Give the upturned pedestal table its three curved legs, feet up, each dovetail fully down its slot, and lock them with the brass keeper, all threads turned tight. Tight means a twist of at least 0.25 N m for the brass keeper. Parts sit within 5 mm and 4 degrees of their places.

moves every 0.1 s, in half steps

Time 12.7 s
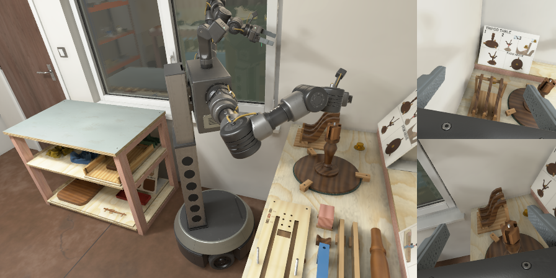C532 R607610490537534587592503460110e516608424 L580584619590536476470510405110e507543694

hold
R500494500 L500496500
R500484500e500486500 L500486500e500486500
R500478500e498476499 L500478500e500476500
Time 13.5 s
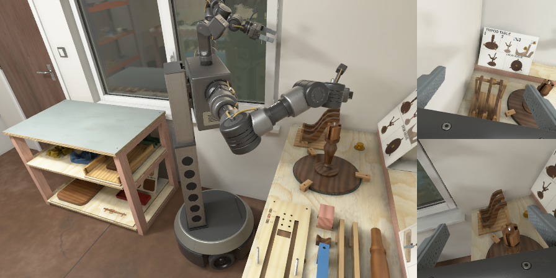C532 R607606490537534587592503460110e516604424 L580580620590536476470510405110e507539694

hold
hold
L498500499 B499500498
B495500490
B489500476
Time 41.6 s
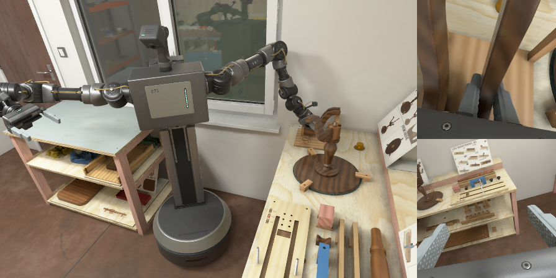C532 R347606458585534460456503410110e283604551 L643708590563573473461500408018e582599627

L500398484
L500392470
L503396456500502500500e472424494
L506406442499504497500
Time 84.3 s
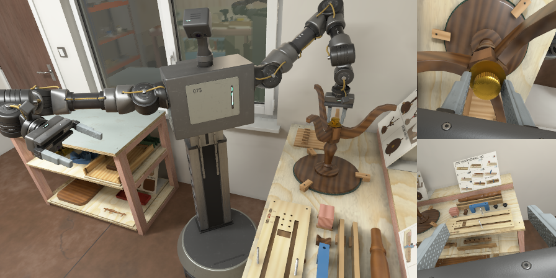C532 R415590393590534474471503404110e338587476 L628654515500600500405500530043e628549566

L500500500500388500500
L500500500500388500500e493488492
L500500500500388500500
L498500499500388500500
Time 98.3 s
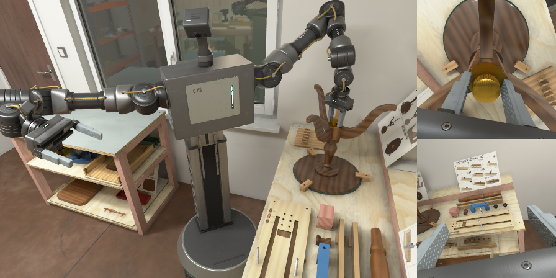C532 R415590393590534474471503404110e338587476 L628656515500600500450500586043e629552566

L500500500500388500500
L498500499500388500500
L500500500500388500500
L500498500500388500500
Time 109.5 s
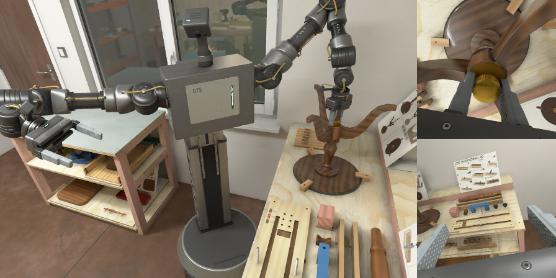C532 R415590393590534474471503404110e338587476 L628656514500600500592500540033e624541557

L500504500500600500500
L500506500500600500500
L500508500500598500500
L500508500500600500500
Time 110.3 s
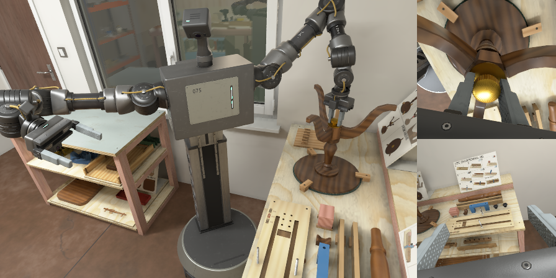C532 R415590393591534474471503404110e338587476 L628656514500600500557500418033e626545561

L499516502500600500500
L499516502500602500500
L499518502500600500500
L499520502500600500500e514518499
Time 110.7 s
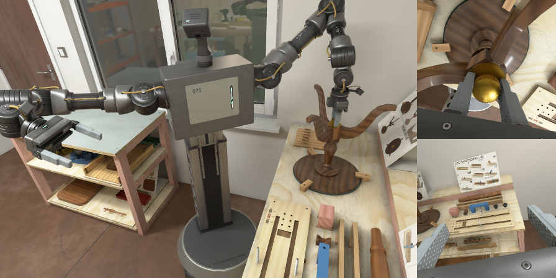C532 R415590393591534474471503404110e338587476 L628656514500600500478500403033e627547563

L499520502500600500500e514518496
L499522502502602501500e514522499
L499522502502602501500e515524501
L499522502501600503500e515524501
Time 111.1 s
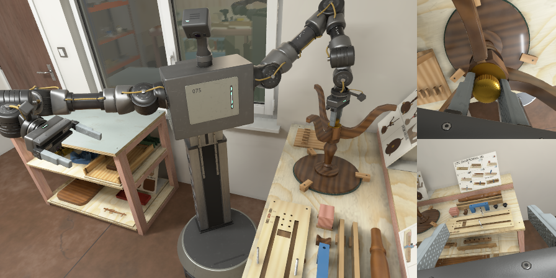C532 R415590393591533474471503404110e338587476 L628656514501600500418501443033e628548564

L499522502501598503500
L499522502501592503500
L499522502502586501500
L499522502502582501500
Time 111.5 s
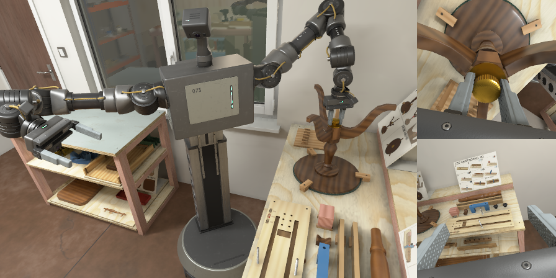C532 R415590393591533474471503404110e338587476 L628656514501600499400501507033e629550565

L499522502502580501500
L499522502502572501500
L499522502502570501500
L499520502502564501500
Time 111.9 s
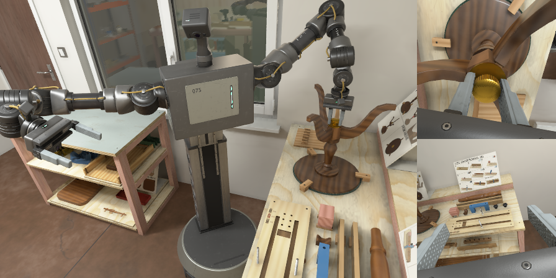C532 R415590393591533474471503404110e338587476 L628656514501600499415501552033e629552566

L499520502502560501500
L499516502501556503500e507510495
L499516502501552503500
L499514502502550501500
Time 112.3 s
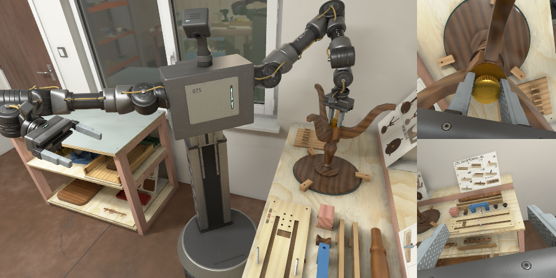C532 R415590393591534474471503404110e338587476 L628656514500600500443501582033e630553566

L501514503502550501500
L501512503500548500500
L502512501500540500500
L502512501500538500500
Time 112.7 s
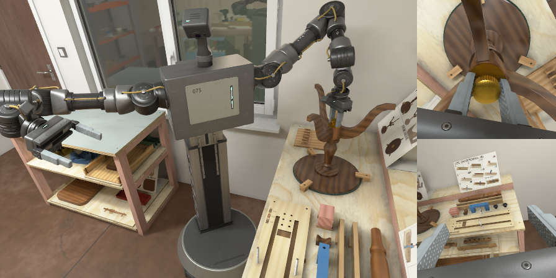C532 R415590393591534474471503404110e338587476 L628656514500600500477500597033e630554567

L500510500500536500500
L502510501500522500500
hold
hold
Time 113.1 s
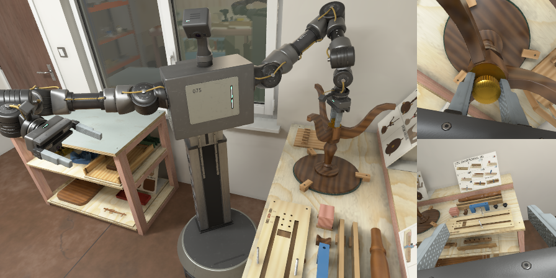C532 R415590393591534474471503404110e338587476 L628656514500600500492500600033e630554567

hold
L502506501
L501500503502504501517
hold
hold
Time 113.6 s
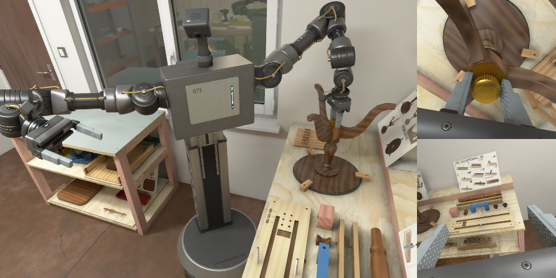C532 R416589393590534474471503404110e338587476 L628656515500600500493500600045e630554567

hold
L498496499500500500520
L498476499
L500452500500496500500
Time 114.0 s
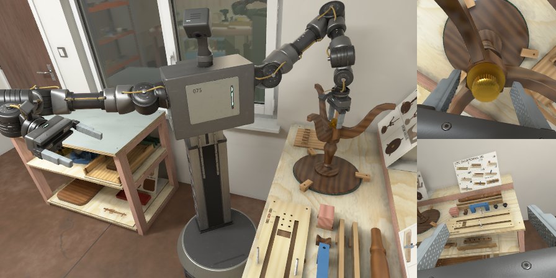C532 R416589393590534474471503404110e338587476 L628654515500600500494500600070e629552567

L500426500500486500500
L499408502500478500500
L499412502500470500500
L497426501500466500500e465476527
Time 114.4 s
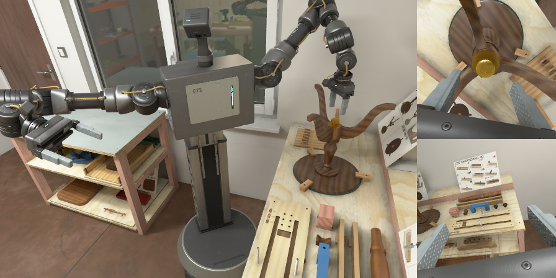C532 R415589393590534474471503404110e338587476 L628637515500600500479500598070e618541571

L498440504500464500500e483500527
L500452504499464502500e489506524
L499460506499464502500e485496515
L496464507500464500500e479486509
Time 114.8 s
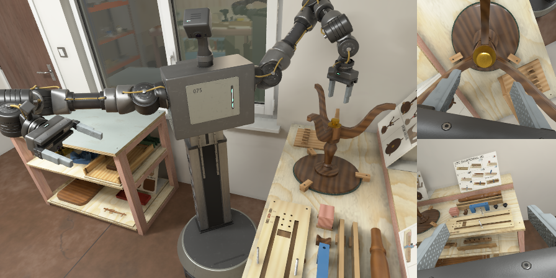C532 R416589394590534474471503404110e338587476 L627626516500600500454500589070e615541576

L494466506500464500500e478484507
L493470505500464500500
L494474508500464500500
L494478511502464501500
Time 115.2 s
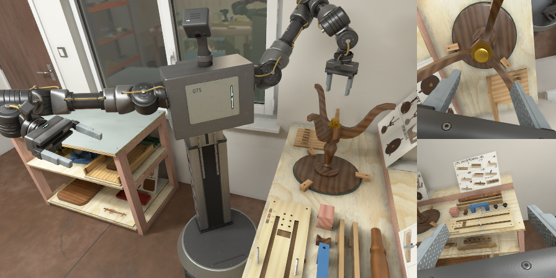C532 R415590393591534474471503404110e338587476 L626619517500600500432500573070e610537578

L494480511502466501500
L493482510500466500500
L493484510500470500500
L493488510500474500500e495508513
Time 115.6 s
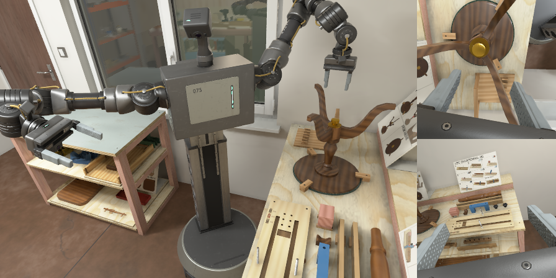C532 R415589393590534474471503404110e338587476 L624615519500600500416500554070e606535580

L495492509500480500500e507516513
L497496505500486500500e510516510
L501498503500492500500
L499502502
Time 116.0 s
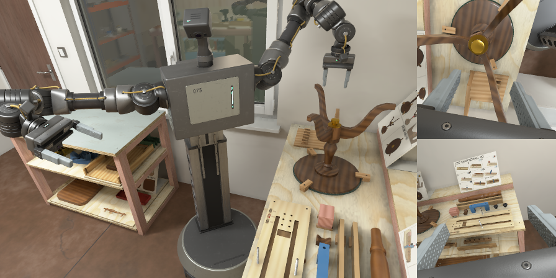C532 R416589393590534474471503404110e338587476 L624614521500600500411500545070e607538582

hold
hold
hold
hold
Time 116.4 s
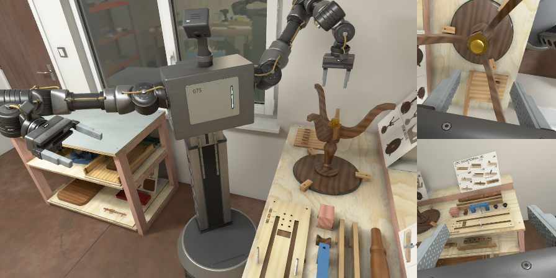C532 R415590393590534474471503404110e338587476 L623614521500600500410500544070e607538582

hold
hold
hold
hold
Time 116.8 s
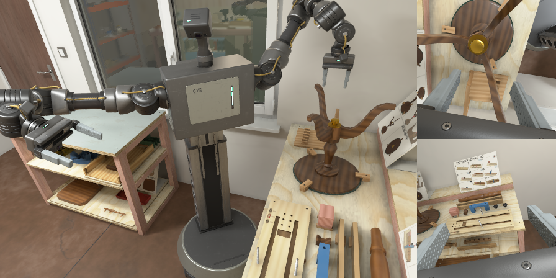C532 R415590393590534474471503404110e338587476 L623614521500600500410500545070e607538582

hold
hold
hold
hold
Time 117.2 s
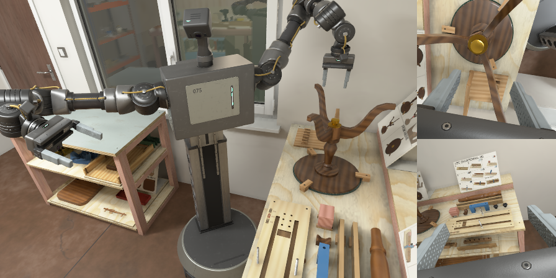C532 R415589393590534474471503404110e338587476 L624614521500600500410500545070e607538582

done
